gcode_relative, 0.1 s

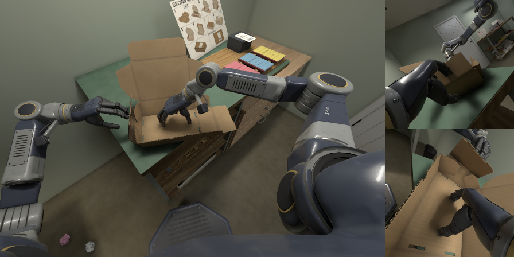R 466 -43 836, 2 2 -100, 17 99 2, 91, tips 15 -6 124, 24 99 125, 6 101 125, -10 41 66, -21 39 59. L 475 152 899, -4 -71 -70, 4 70 -71, 58, tips 15 -10 124, 24 -83 126, 7 -85 126, -10 -40 66, -21 -39 60. Base. Head -14 54. Camera 100 -19 1298, 56 -14 -81, -25 -97 0

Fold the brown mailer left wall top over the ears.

T1 G91 G1 X0.0 Y0.0 Z0.0 A0.0 B0.0 C0.0 S88.0
T2 G91 G1 X2.9 Y-13.9 Z1.6
